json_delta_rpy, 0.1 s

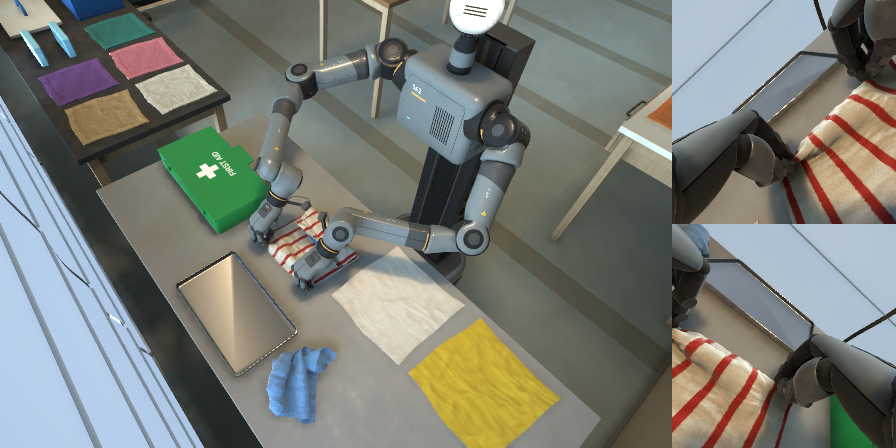R 677 -93 34, 1 1 -100, 100 2 1, 0, tips 17 48 120, 24 55 124, 6 54 125, -13 50 121. L 662 85 22, 1 -1 -100, -100 8 -1, 0, tips 16 -38 124, 24 -51 125, 6 -50 124, -13 -48 121. Base. Camera 1004 603 1106, -40 -46 -80, -78 63 3

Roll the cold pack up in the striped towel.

{"right": {"position": {"x": -3.5, "y": 0.4, "z": 8.5}, "rotation": {"roll": -0.1, "pitch": -0.8, "yaw": 0.2}, "ring": {"ring_x": 0.1, "ring_y": -1.6, "ring_z": 0.0}}, "left": {"position": {"x": -3.0, "y": 0.6, "z": 6.9}, "rotation": {"roll": -0.1, "pitch": -0.5, "yaw": -0.2}, "grip": 0.01}}
